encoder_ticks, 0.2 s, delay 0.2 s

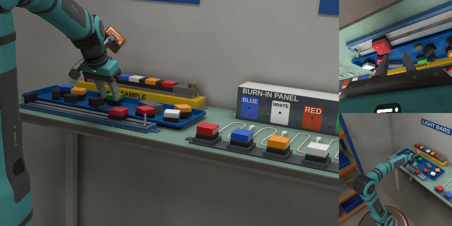R joints -13 -10 121 -15 44 31, 625 84 85, 46 -8 -88, 17 99 0, 38. Camera -712 -676 453, 89 37 -26, 40 -92 5
1905,1934,3419,1878,2550,2397,38

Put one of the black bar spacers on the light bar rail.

1804,2037,3316,1765,2624,2687,38
